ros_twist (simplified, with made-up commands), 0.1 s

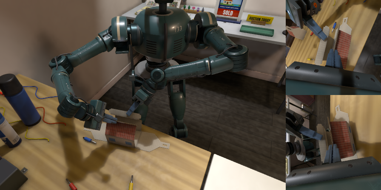R 431 -255 948, -28 62 -73, 81 -26 -52, 2. L 393 -186 948, 31 -64 -71, -78 26 -57, 2. Base. Camera 956 -145 1552, -75 3 -67, 6 100 -3

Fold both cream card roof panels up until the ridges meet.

right_twist: {linear: {x: 0.000, y: 0.000, z: 0.000}, angular: {x: 0.00, y: 0.00, z: 0.00}}
right_gripper: {position: 0.000}
left_twist: {linear: {x: 0.000, y: 0.000, z: 0.000}, angular: {x: 0.02, y: -0.03, z: 0.04}}
left_gripper: {position: 0.000}
cmd_vel: {linear: {x: 0.000, y: 0.000}, angular: {z: 0.00}}
